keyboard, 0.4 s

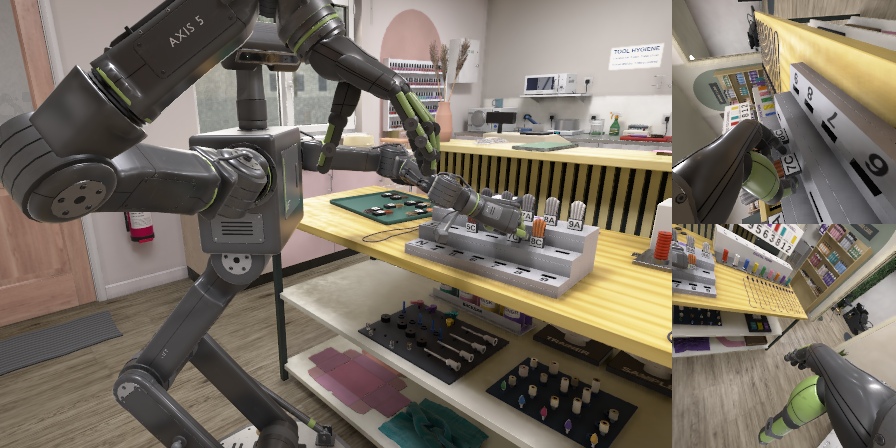R 43 70 486, 0 100 0, 99 0 -10, 96, tips 15 -12 123, 21 106 124, 4 106 125, -13 107 122, -28 104 102. L 435 328 997, 61 54 58, -68 0 73, 22, tips 14 -21 124, 15 -72 125, 7 -44 67, -10 -42 58, -22 -41 54. Base. Camera 421, -1 28 96, 100 2 0

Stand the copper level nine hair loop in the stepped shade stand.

L> a26 r34 w3 k6 q6 l3 middle 0 0 4 ring 0 2 2 little 1 1 3
